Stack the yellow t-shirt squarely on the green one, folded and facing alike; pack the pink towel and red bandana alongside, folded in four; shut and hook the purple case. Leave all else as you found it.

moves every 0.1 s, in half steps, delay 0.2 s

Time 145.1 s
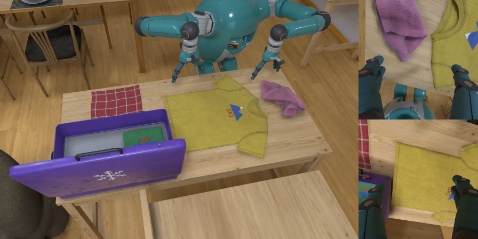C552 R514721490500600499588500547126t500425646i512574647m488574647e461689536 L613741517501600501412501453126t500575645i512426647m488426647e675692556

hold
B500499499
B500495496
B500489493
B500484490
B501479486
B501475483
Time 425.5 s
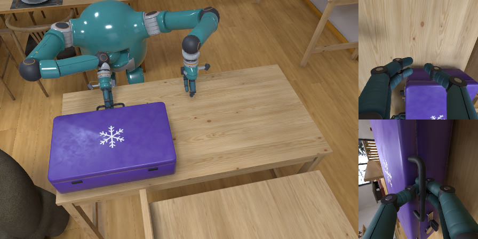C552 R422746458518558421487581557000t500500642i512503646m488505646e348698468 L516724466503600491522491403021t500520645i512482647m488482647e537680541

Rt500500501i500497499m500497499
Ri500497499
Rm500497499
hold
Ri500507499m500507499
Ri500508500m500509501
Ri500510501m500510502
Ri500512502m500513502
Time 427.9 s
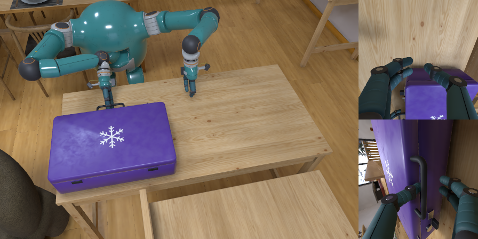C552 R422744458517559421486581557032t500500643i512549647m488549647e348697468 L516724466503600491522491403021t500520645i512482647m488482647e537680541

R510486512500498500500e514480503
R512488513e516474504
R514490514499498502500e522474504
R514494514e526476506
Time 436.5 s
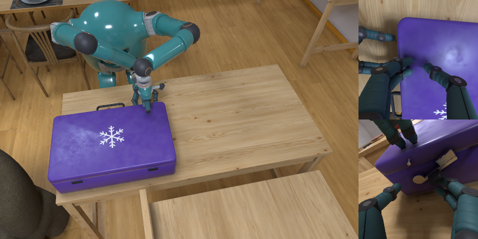C552 R465756472533538413407531478066t500458645i512542646m488541647e405680490 L468738453500600500522500402021t500520646i512482646m488482646e514682512

R502494501494494515500i500497500
R504494501494494517500 Lm500497501
R504494501494494517500
R504494501495494513500 Li500496502
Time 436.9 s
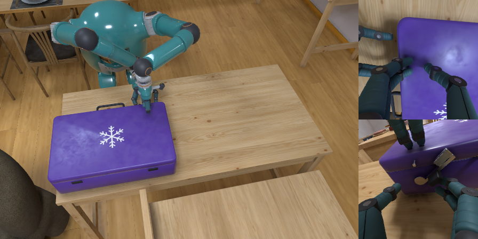C552 R465754472533537413406519472066t500458645i512542646m488541647e406677493 L468738453500600500522500402021t500520645i512482646m488482646e514682512

R502496501498496512500
R502498501499496508500i500496500
L500516500
hold
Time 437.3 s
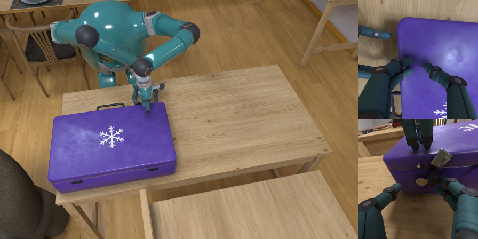C552 R465753473533538413406509468066t500458645i512542646m488541647e406675495 L468738453500600500522500402021t500520645i512482646m488482646e514682512

hold
R503500499499500502500
R503500499498500506500e503506499 Li500495502m500496501
R504500501496498509500e501508496
R504498501496496511500i500496500e500508496
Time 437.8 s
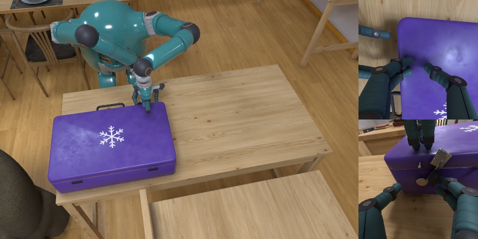C552 R465753473533538414406508467066t500458645i512542646m488541647e406674495 L468738453500600500522500402021t500520645i512482646m488482646e514682512

R506496502496496509500
R506496502 L500518500
R506496500i500496500 L500516500
R506496500
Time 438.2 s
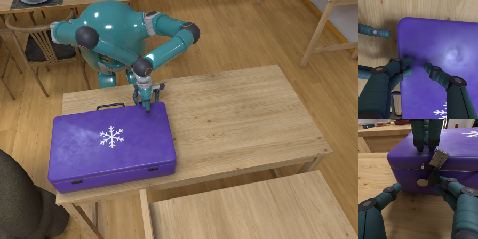C552 R466752473532538413406500466066t500458645i512541647m488541647e406676494 L468738453500600500522500402021t500519645i512482646m488482646e514682512

R504496500
R506496500i500496500 Lm500497502
R506496500
R506496500
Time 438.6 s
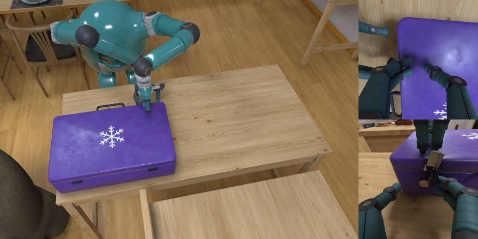C552 R467751474532538413406500465066t500458645i512541647m488541647e407675495 L468738453500600500522500402021t500519645i512482646m488481646e514682512

R506496500 Li500495503
R506496500
R506498500 Lt500501500
R506498500 Lm500496501
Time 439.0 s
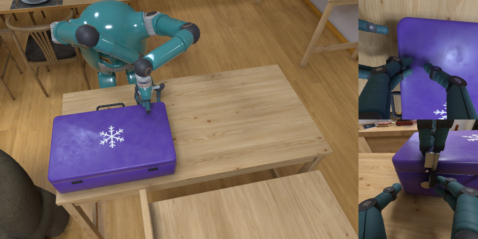C552 R468750474532537413406500465066t500458645i512541647m488541647e407675495 L468738453500600500522500402021t500520645i512482646m488482647e514682512

R506498500 Li500494502
R509498499 Lt500499500
R509498499
R508496501
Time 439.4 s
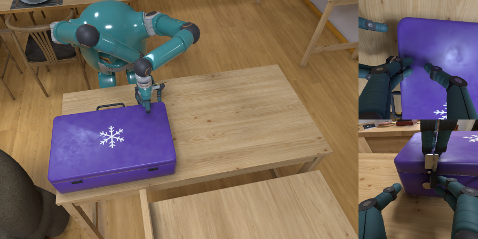C552 R469750474532538413406500466066t500458645i512542647m488541647e407675496 L468738453500600500522500402021t500520646i512482647m488482647e513682512

R508496501i500492499
R509496499i500491499
R509498499i500489499m500498499
R500500500500500500500i500488499
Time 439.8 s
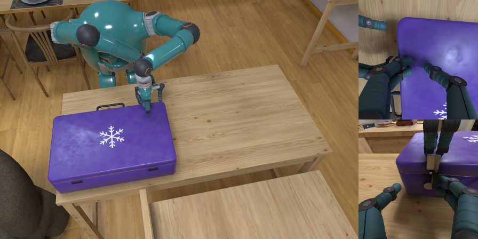C552 R470749474532538413406500466069t500458645i512545647m488542647e407675496 L468738453500600500522500402021t500520646i512481646m488481647e513682512

Ri500487499
R503500499i500487499m500497500
Ri500487499m500497500
Li500494503
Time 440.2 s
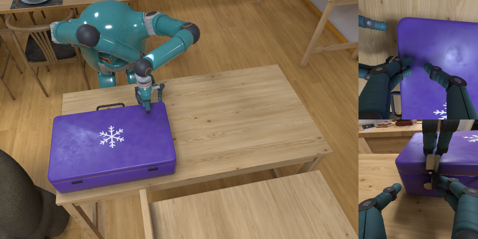C552 R469749474531538413406501466068t500458645i512544646m488542646e407675496 L468738453500600500522500402021t500520645i512481646m488481647e514682512

Ri500486499
R504500501497496501500t500495500i500491500m500503500
R499500502t500487500i500500501m500513500 L500512500
R495500502t500479500i500512502m500524500 L500504500
R490500509t500475500i500519502m500528500 L499492502
R485498516t500478500i500523501m500518501 L501480503i500494502
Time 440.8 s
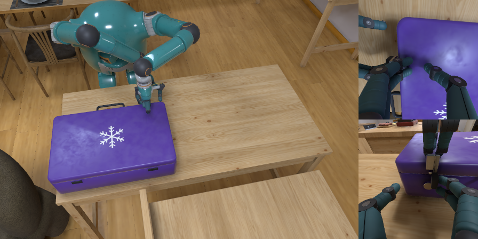C552 R469749474533537413406500465074t500453646i512544647m488545647e407674496 L468738453500600500522500402021t500519645i512482647m488481647e513682512

R485496522i500518498m500511499 L504472501i500499500m500502500
R486496527i500512498 L506470500i500504498m500503499
R487494527 L510472502i500505498
R489492524 L511472504i500504498
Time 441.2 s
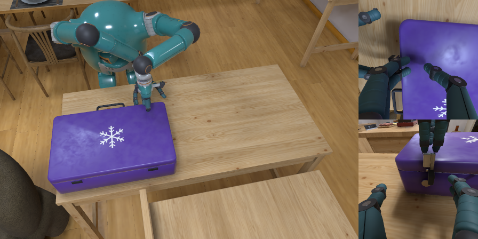C552 R467749477533537413406500465126t500426646i512568648m488572647e407673496 L468735453500600500522500402025t500519645i512476649m488478648e513680513

R490490522 L513472505
R492490521 L513474505
R494490517 L511480504
R496492511 L509486504
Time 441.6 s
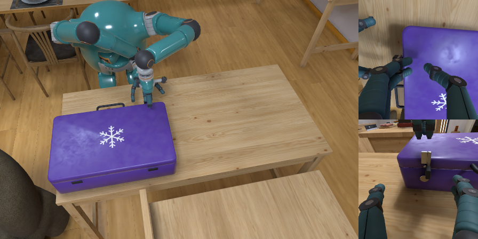C552 R464747483533537413406500465126t500424646i512574647m488574646e407672498 L471729454500600500522500402021t500519646i512481647m488481647e514678514

R498496506
L502498501
hold
hold
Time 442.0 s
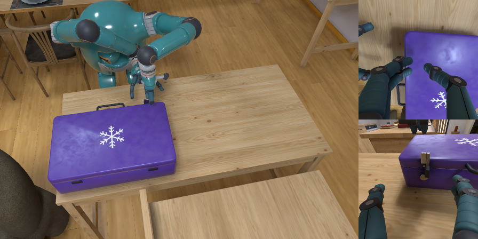C552 R463745485533537413406500465126t500424646i512574647m488574646e407671499 L473725455500600500522500402021t500519646i512481647m488481647e515677515

R497498501503502499500 L507496503t500509500i500492500m500492500
R494494504505502498500 L514490508498500499500t500517500i500483500m500484500
R491488507507502494500 L523482513t500524500i500476500m500477500
R488486508509504493500 L528478515496500499500t500526500i500473500m500473500
R486484510509504493500e482482497 L532478518t500527500i500472500m500472500
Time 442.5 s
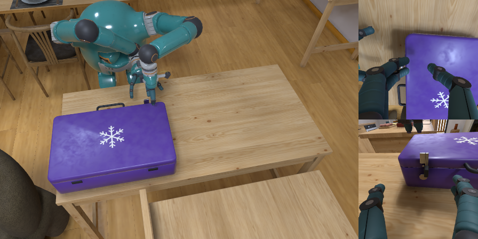C552 R462745486532539414406502466126t500424646i512574647m488574646e407670498 L475724456500600499522499402042t500530646i512471647m488471647e516677516

R486484508508504495500e484484498 L533478519498500499500t500527500i500472500m500474500
R486484508508504495500e479492488 L533480519498500499500t500525499i500479500m500476499
R486484508509504493500e478502479 L533482519496500499500t500515499i500486499m500484499
R485484507509504493500e477506476 L535486520t500507499i500492499
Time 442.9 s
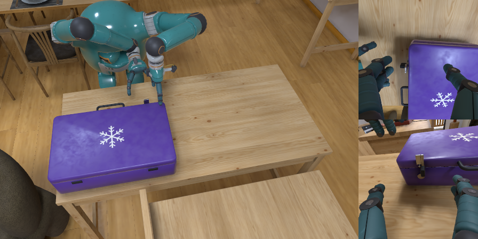C552 R459741488532543415405509469126t500424646i512574647m488574646e403667497 L482719460500600497522497402109t500564646i512437648m488438648e521675522

R485484505508504495500e476504478 L537488521496500499500t500502500
R485486505510506495500e477500483 L536492522
R485482505510506495500 L536492522498500499500
R485482505508504495500 L536492524498500499500
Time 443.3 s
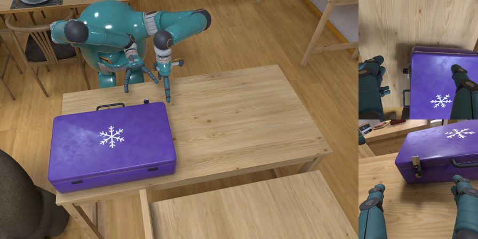C552 R456738489531547418405515472126t500424646i512574647m488574646e398668492 L489716464501600495522494403126t500575645i512426646m488426647e526675528

R486484503508504495500 L536492524498500499500
R488484504510506495500 L536494524498500499500
R486484503510506495500 L536496524498500499500
R486486503508504495500 L535496526498500499500
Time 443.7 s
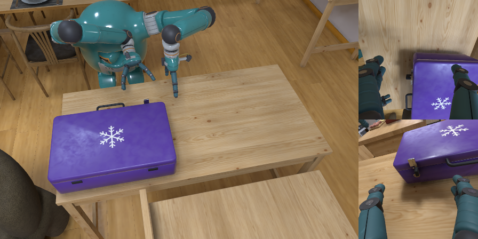C552 R453734490530552420405521477126t500424646i512574647m488574646e393666490 L497714469502600493522493403126t500575646i512426646m488426647e531675535

R486486503508504497500 L534496528496500499500
R486484503510506497500 L534498528
R487484501508504497500 L533498525498500499500
R489488500506504496500 L526498521
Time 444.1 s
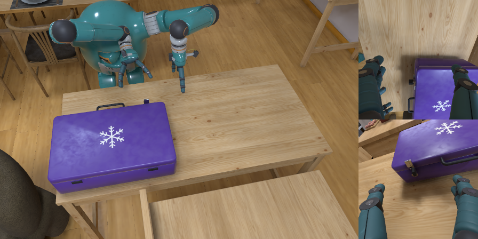C552 R450731491529556422405525482126t500424646i512574647m488574646e388664488 L504714475502600491522490403126t500575646i512426646m488426647e536677542

R494494500505502498500 L518500515
R496496500 L510500508
hold
R500500500
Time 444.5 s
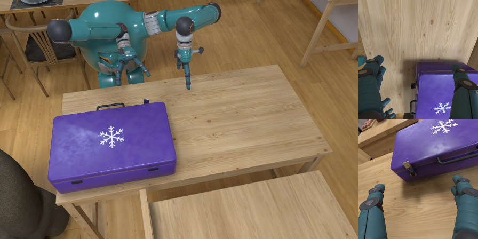C552 R448729491529559424405528485126t500424646i512574647m488574646e384663487 L509713479502599490522490403126t500575646i512426646m488426647e539678548

hold
hold
hold
hold
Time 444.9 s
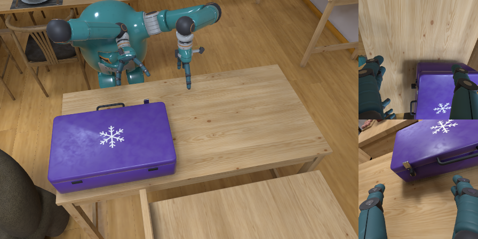C552 R448729491529559424405528485126t500424646i512574647m488574646e383663487 L510713479502599490522490403126t500575646i512426646m488426647e539678548

hold
hold
hold
hold
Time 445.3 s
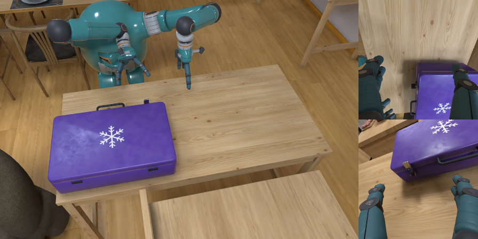C552 R448729491529559424405528485126t500424646i512574647m488574646e383663487 L510713479502599490522490403126t500575646i512426646m488426647e539678548

done
